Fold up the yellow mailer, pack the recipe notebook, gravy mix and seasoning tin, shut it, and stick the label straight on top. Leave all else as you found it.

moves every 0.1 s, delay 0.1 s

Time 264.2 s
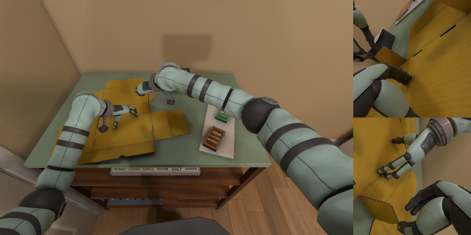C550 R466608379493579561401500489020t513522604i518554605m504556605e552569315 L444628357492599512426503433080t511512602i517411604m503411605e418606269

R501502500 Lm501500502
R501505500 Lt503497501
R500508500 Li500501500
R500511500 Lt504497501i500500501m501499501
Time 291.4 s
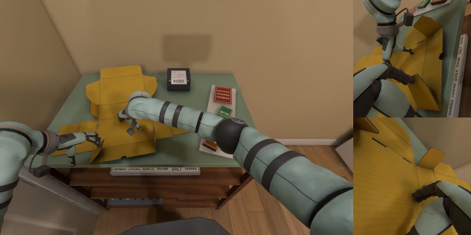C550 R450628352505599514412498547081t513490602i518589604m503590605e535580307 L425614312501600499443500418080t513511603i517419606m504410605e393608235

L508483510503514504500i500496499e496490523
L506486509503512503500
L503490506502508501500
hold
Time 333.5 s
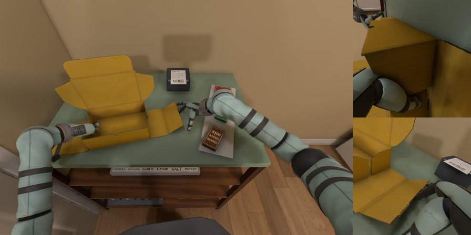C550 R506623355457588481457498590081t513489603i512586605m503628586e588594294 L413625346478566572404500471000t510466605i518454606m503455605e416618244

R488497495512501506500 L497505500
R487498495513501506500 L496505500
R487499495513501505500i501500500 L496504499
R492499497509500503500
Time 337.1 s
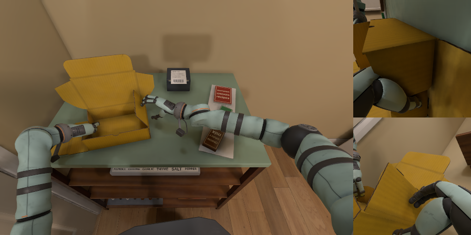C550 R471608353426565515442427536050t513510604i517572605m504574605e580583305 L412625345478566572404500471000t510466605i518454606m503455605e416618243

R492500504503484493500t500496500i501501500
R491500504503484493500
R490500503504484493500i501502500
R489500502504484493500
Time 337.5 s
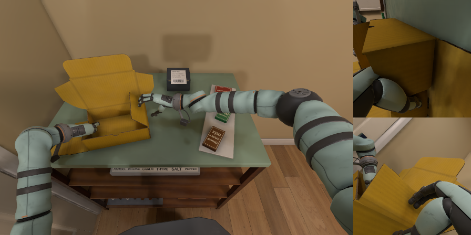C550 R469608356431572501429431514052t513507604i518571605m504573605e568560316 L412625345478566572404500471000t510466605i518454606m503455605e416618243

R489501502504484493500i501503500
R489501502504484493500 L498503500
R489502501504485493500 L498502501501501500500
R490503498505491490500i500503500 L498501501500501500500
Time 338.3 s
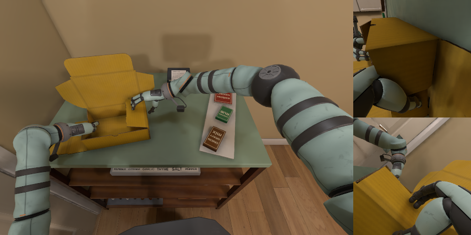C550 R464610356452588499413452489054t513507604i518574605m504572605e552549318 L412624345479567572404500472000t510466605i518454606m503455605e416617243

R497504495508506487500 L501497500499500500500
R497504495508506488500m500501501
R498503496506505490500
R499501497504503494500
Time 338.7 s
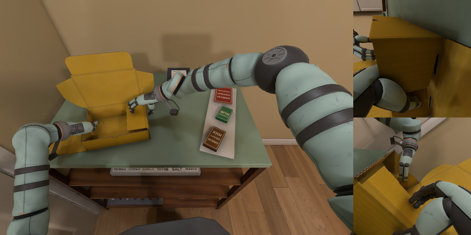C550 R464612355471595514404472493054t513506604i518573605m504573606e549538318 L413624345479568571404500472000t510466605i518454606m503455605e415617244

Rm500499500
R501500499500500499500
hold
Ri500499501
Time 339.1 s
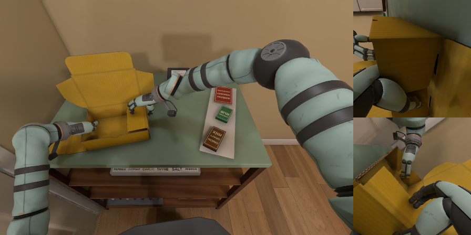C550 R463613355473595516404474494054t513506604i518573605m504573606e548536317 L413624345479568571404500472000t510466605i518454606m503455605e415617244

Rt500503500i500496500m500497499
R501503499503499498500t500505500i500495500m500495499
R500506498506497497500t500505500m500495500
R500509498507496496500t500505500i500495500m500495500
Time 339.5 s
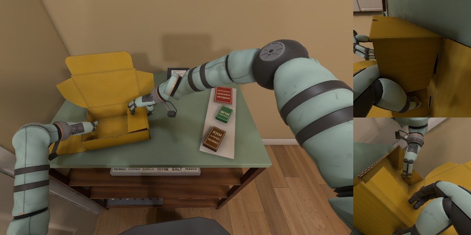C550 R463614355475595518403476492048t513510604i518571605m504570605e547536317 L413624345479568571404500472000t510466605i518454606m503455605e415617244

R501510498508495495500t499500500i500495500m500495500
R501510498509496495500t500502500i500498500m500499500
R502510498508498495500t500506500i500497500m500499500
R503510498508499496500
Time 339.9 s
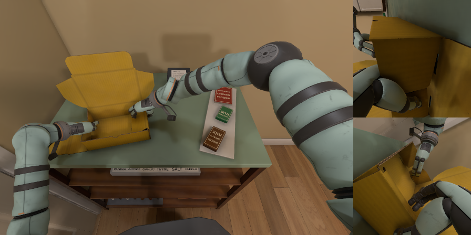C550 R463618355480594529403484484042t513512604i517567605m503566605e545537317 L413624345479568571404500472000t510466605i518454606m503455605e415617244

R503509499509499497500t500507499i500495500m500498500
R504509500509500498500i500494500m500497500
R504509500508500498500t501505499
R504508501508500498500t501505499i500494499m500496499
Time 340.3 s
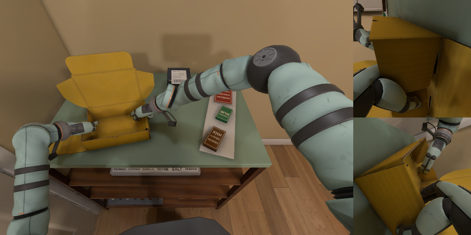C550 R465622355483590540402490481033t512518604i517564605m503564605e546539317 L413624345479568571404500472000t510466605i518454606m503455605e415617244

R503507501507500499500t501506499i500494499
R503505501505501500500t501507499i500494499m500496499
R504504500504501500500t500507499i500494499m500497500
R503503500t500507499i500494499m500497500
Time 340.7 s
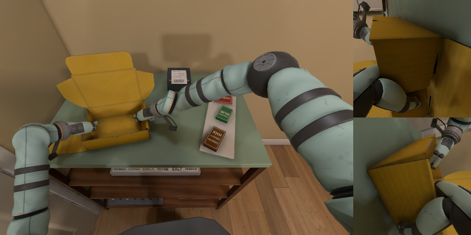C550 R466625356484586548402493481024t513523603i517559604m503560604e547542318 L413624345479568571404500472000t510466605i518454606m503455605e415617244

Rt500507499i500493499m500496500 Lt501489496i499506497m501504498
Rt501508499i500492499
Rt501510497i500491498m500495499
Rt501511497i500490498m500495499
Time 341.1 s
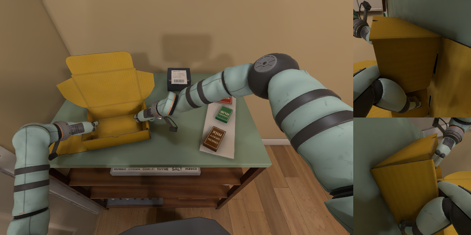C550 R466626356484585550402493481021t513525603i517558605m503558605e548543318 L413624345479568571404500472000t510466605i518454605m504454605e415617244

R502505500501500500500t501510497i500491498
R503509500t501509498i500493499
R503510500501500500500
R503511500t502508498
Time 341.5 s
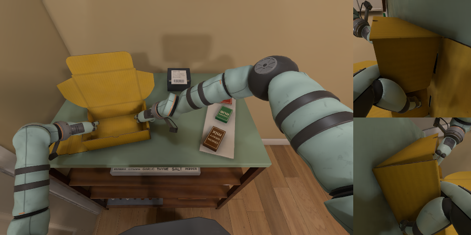C550 R466626357484585551402493481019t512526603i517558605m503557604e548544319 L413624346479568571404500472000t510466604i518454605m504454605e415617245

hold
hold
R503506501t503511497i500490498m501495499
R503503501t504520493i500485496m501492498
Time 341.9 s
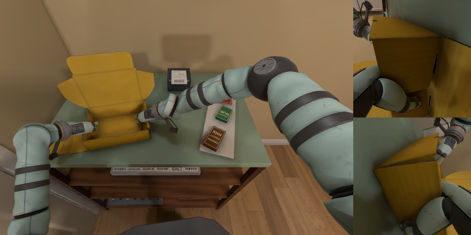C550 R466627357484585550402493482020t511525603i517558605m503558604e548545319 L413624346479568571404500472000t510466604i518454605m504454605e415617245

R503500501500499503500t504521492i500484495
R503497500500499506500t504522491i500483494m500490497
R503496500500500507500t504523490i500483494m500490497
R502495500500500507500t504525489
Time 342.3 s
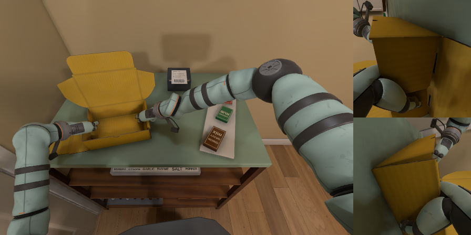C550 R467626356481585550402488481016t512526603i518555604m503555604e551546318 L413624345479568571404500472000t510465604i518454605m504454605e415617244

R502495499500499505500t504527488
R501495498
R500495498t504529487i499486495
Rt504529486m500493497
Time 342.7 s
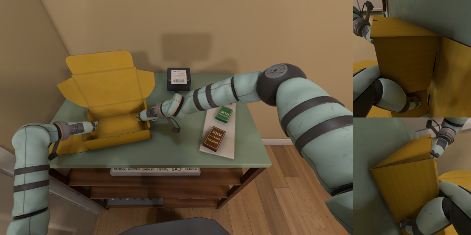C550 R467625356477584549403485482014t512526604i518552604m503553604e555549318 L413623345479568571404500472000t510465604i518454605m504454605e415617244

Rt504530485
Rt504531484i499486494m500493497 Lt503489496i500505498m500505497
Rt504532484i498485494m501492497
Rt504532483i498485493
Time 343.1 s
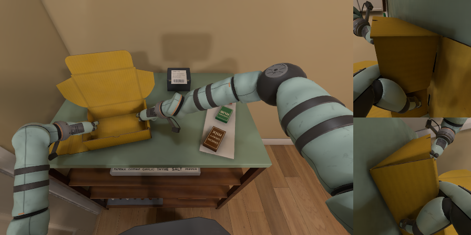C550 R467625357477584549403485482013t512527603i519551604m503553604e555548318 L413623345479568571404500472000t510465604i518454605m504455605e415617244

Rt505533482i499484493
Ri500485493m500492496
hold
hold
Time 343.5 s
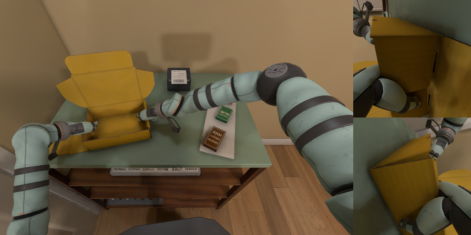C550 R467625357478584549403485482011t512527603i518550604m504552604e555548318 L413623345479568571404500472000t510465604i518454605m504455605e415617244

hold
hold
R499502497501499499500t503526488i500490496m500495498
R498506497502499495500t502521491i500494498m500497499
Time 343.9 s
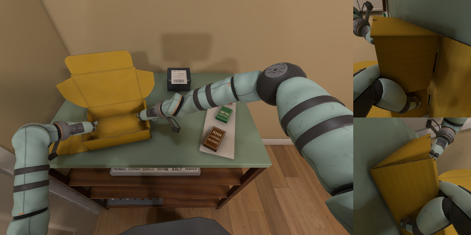C550 R467625356478584549403485482011t512527603i517550604m504551604e555548318 L413623345479568571404500472000t510465604i518454605m504455605e415617244

R499506498502499494500t501517493i500496498m500498499
R499509499502499496500t501515495i499497499m500499500
R499510499t501512496i499497499
R500511499t502511497i500496499
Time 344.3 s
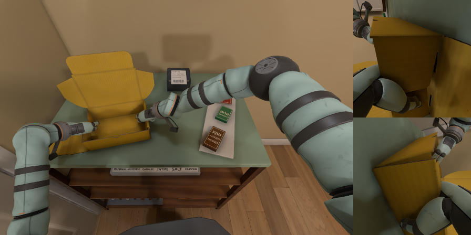C550 R466626357484585550402492481012t512527603i517551604m504552604e548544319 L412624346479568571404500472000t510465604i519454605m504455605e415617245

Rt502510497m500499499
R500511500t503509497i500497499
hold
hold
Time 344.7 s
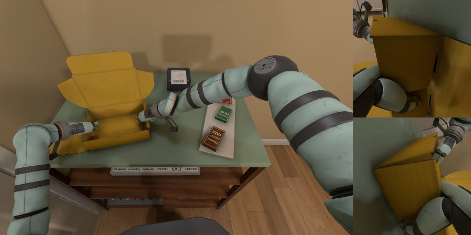C550 R466627357484586549402493481013t511527603i517551604m504553604e548544319 L412624346479568571404500472000t510465604i519454605m504455605e415617245

R500507500t503512497i500495499m500498500 L500499501t502486495i499507498m500506497
R500504500t504523491i500488496m500494498 L500498501t504475488i498515494m500510495
R501501500502500503500t506531484i500482492m500491496 Lt507464478i497523488m501514492e503500503
R501498500502500506500t506531484 L499497501
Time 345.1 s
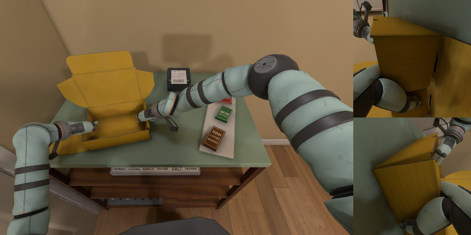C550 R467626357484586549402492481011t511527603i518550604m503552604e548544318 L413623346479568571404500472000t510465604i518455605m503455605e415617245

R501497499501500507500t506534482i498481491m501490496 L500497501
R502496499501499507500i495484492
R502496499501499506500 Lt507465478
R501496499t505534481i499487494m500494498
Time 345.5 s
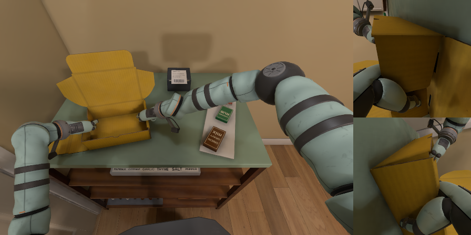C550 R467625357478584549403485483005t512529604i520545602m504548603e554548318 L412623346479568571404500472000t510464604i518455605m502455605e415617245

hold
R500497498t505536480i495486493m500492497
hold
hold
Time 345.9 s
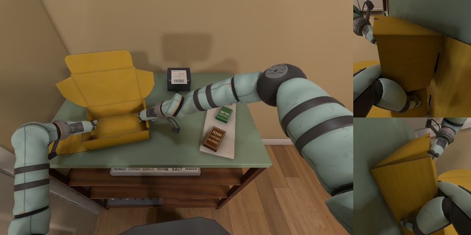C550 R467625356477584549403484483004t512529604i520544603m504547604e555549318 L412623345479568571404500472000t510464604i518455605m502455604e415617245

Ri497485492
hold
R500498499501498501500t506532482i498486493
R500502498501498499500t505527488i499490496m499494498
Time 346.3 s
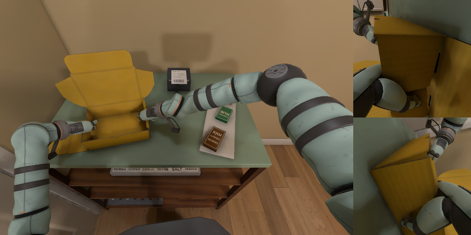C550 R467625357477584549403484482004t512530604i518545603m505547604e555549318 L412623346479568571404500472000t510464604i518455605m502455604e415617245

R499506498502499496500t504523490i499493497m499496498
R499508497502499495500t503520492i498495498m500497499
R499510498502499495500t503518493i499496498
R499512498502499497500t503516494i499496498m500497499
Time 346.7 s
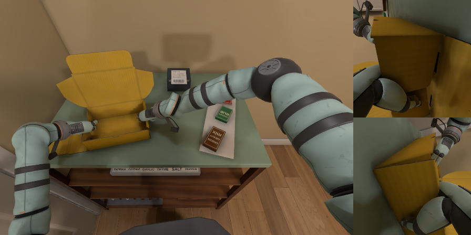C550 R467626357484585549402492482004t511530604i518546604m504548604e549544318 L412623346479568571404500472000t510464604i518455605m502455605e415617245

R500514498t503514495
R500515499t503513496i500496499m500498499
R500515499i500497499
Rt505512496 Lt506465478
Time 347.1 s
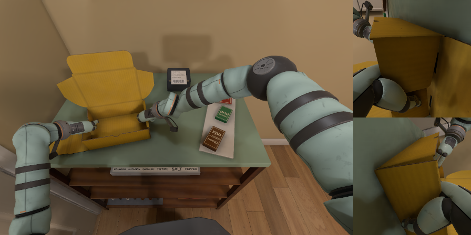C550 R466627357485586549402493482005t509529604i517546604m504548604e547544319 L412623346479568571404500472000t510464604i518455605m502455605e415617246

Rt505512496
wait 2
R500509500t506518493i500493497m500496498 Lt505467480i498520489
R500505500t506524489i500489495m500494497 L500498501t504469482i498519490m502512493
R500502499t506525489 Lt504470484i498518491
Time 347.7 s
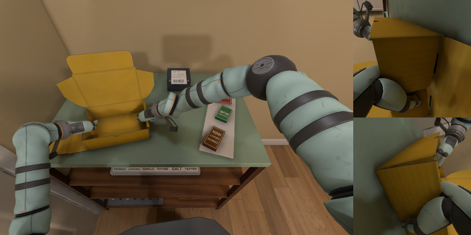C550 R466627357485586549402493482005t509529604i517546603m504548604e547544319 L412623346479568571404500472000t510464604i518455605m502455605e415617246

R501499499 L501497501t503472484m501511493
R504499500503500501500i498489495 L505497501500501500500t503472485i498517492m498511494
R509500501 L510498503i498516492m497510494
R518500503502501501500 L517499506500502500500t502473486i498516493
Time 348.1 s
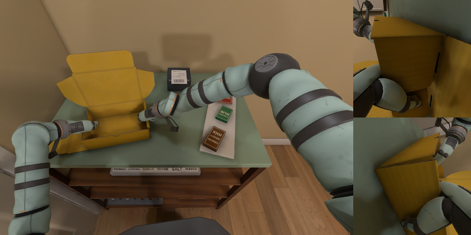C550 R467626357485585550402494482004t510530604i519546604m504548604e549543318 L413622346480568571404500472000t511465604i519455605m507455604e416617245

R526500505501502501500 L525498510500503500500
R531500507501503501500 L530498513500503501500
R533500508501503501500 L531499514500503501500i501517492
R531500508501503501500 L529499513500504500500
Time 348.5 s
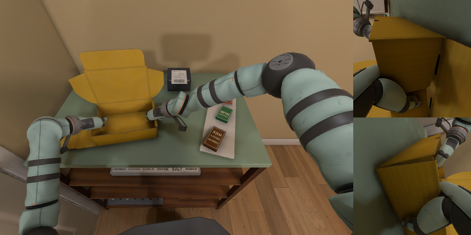C550 R479626359487585551401494486004t510530604i519546604m504548604e560543318 L424623352482568571403500476000t509464604i515455606m505455605e420616251

R527500506501502501500 L526498511e502496511
R521500504502502501500 L519499507500502500500
R514500503 L512499504500502500500t503474487i498515493
L506499502
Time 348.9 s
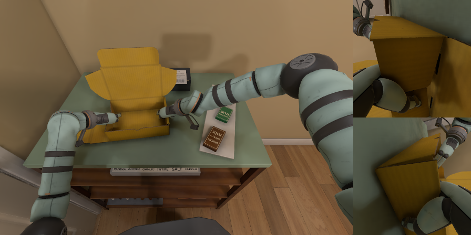C550 R488626362489585551401493490004t511530604i519546604m504548604e567543318 L434623356485568572402500480000t510465604i519455606m505455605e421615254

hold
R501500500
hold
R501501500t504523490 Lt502480491i497511495m499508496
R501505500t503521491i498490495 Lt500493498i499504499m500503499
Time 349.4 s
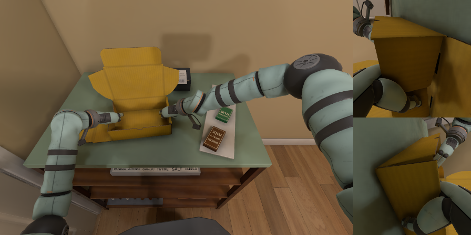C550 R490626362489585551401494490004t511530604i519546604m504548604e567543318 L435623357486568572402500480000t511465604i520455606m505455605e421615255

R501509500t503520492i498491496m500495498 L500499499501500500500t500501500i501500500m501500500
R502509500t503519492 L499499498t500501500i501499500m501499500
Rt505519493i500492497 L498499498502500501500t500501499i501498499m500498499
Rt505518493m500496498 L498499499502500501500t500501499i500497499m500497499
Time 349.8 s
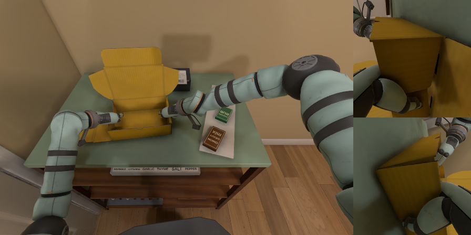C550 R489627363489585551401493490004t509530603i517546603m503548604e567543319 L434622357486567573402501480001t510467605i520454606m505454605e421615255

Ri500492497 L498498498502500500500t501506500i500494500m500494500
L499495497t502512500i499490500m500489501
Ri499493497 L500492496t502515500i499486500m499485501
L499485494t501517500i499484500m499483500
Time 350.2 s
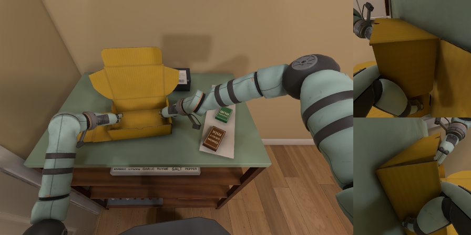C550 R489627363490586551401494490004t510530603i517546604m503548604e567543319 L433621356485565574402501480017t511475604i519445605m505445605e421616253

L496479492501499501500t501518500i499483500m499482500
L489474492500498500500t500519500i499483500m499481500
L483474492498497499500t500518500i499482500m499481500e486494503
L479480493496493498500t500517499i500484499m500485500e489494503
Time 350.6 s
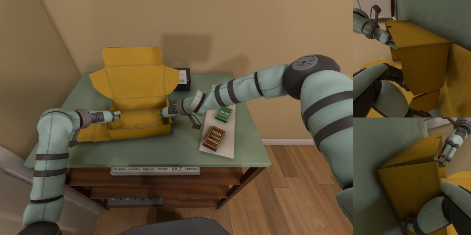C550 R489627363489586551401493490004t510530603i517547604m503548604e567543319 L430612352484565574402500478061t512497605i518424606m504422606e415614253

L479488494493489496500
L479494493491485495500
L479497493490483495500
L479498493490482495500
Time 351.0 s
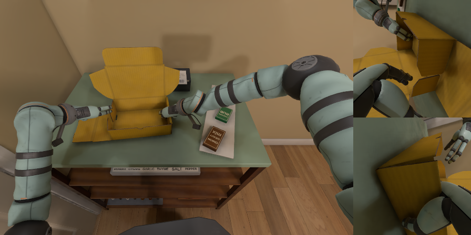C550 R489627363489586550401493490004t510530603i517547604m503548604e567544319 L421608349477573565407503464080t512510603i518412605m504411606e412613253

L479499493490482495500e497497503
L479499493489483494500e497496505
L478499494489483494500
L478499494489482495500
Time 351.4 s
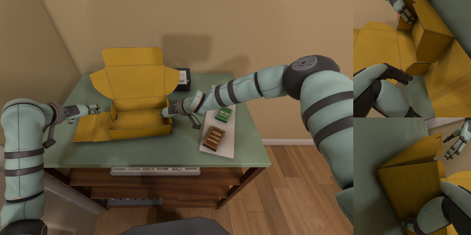C550 R489627363489586550401493490004t510530603i517547604m503548604e567544319 L411608345469584545420503440080t512511603i518412605m504410606e410612254

L479499494490482495500
L481501494491482494500
L483503494491482494500
L487506495493482493500e503500504
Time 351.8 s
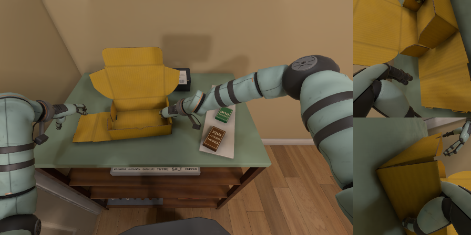C550 R489627363489586550401493490004t510530603i517547604m503548604e567544319 L402609341468592523440499420080t512511603i518412605m504410606e407609256

L489508496494482492500
L491510496495482492500
L491510496495482492500
L491512495495482492500
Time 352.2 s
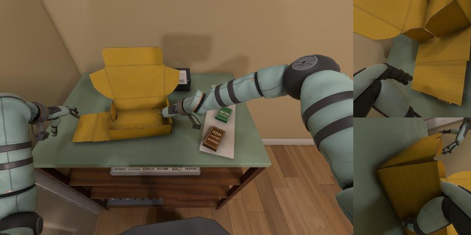C550 R489627363489586550401493490004t510530603i517547604m503548604e567544319 L397613338476597506463496407080t512511603i518412605m504410606e408609256

L492513496495483491500
L493517497496485488500
L494519498497488487500
L496515499498491490500
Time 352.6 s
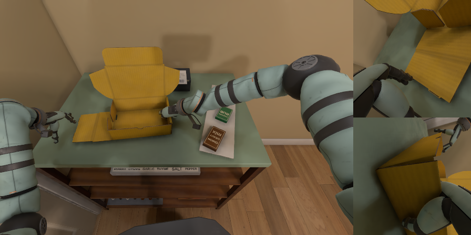C550 R489627363489586551401493490004t510530603i517547604m503548604e567544319 L393619336491599494488493401080t512511603i518412605m504410606e410611256

L498510500498495493500
L500505500499498497500
hold
L501499500
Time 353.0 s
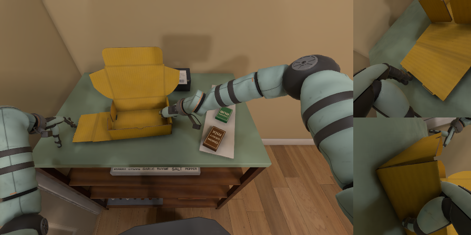C550 R490627363489586551401493490004t510530603i517547604m503548604e567544319 L392625335504600492496492400080t512511603i518412605m504410606e411611255

hold
L500499500500500499500
L499502501500500493500
L498505502499499488500e501497506
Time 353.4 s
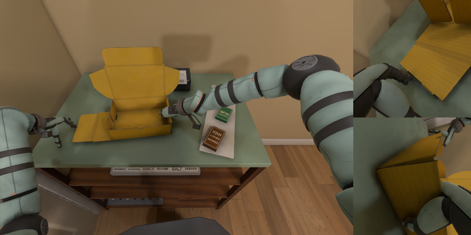C550 R489627363489586551401493490004t510530603i517547604m503548604e567544319 L392625335508599492496492400080t512511603i518412605m504410606e410611255

L499504502499499488500
L502502502500499490500
L503500501500499491500
L504500501499500491500
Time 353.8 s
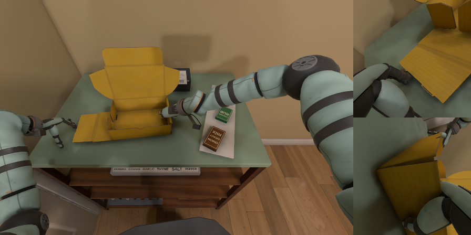C550 R490627363489586551401493490004t510530603i517547604m503548604e567544319 L392627336523597492496493400080t512511603i518412605m504410605e411610257

L503499501499500489500
L503498501499499487500
L503496501499499487500i501498499m499501500
L503494501500500489500i502497499
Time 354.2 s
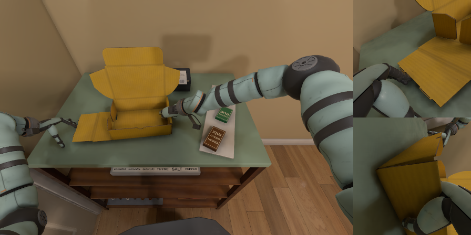C550 R490627363489586551401493490004t510530603i517546604m503548604e567544319 L394626336542590491496492400080t512511603i516413605m504410605e409608259

L505492501501500494500
L506491500502500498500i503496499
L507491500503500500500i503496499m501500500
L508490501504500500500
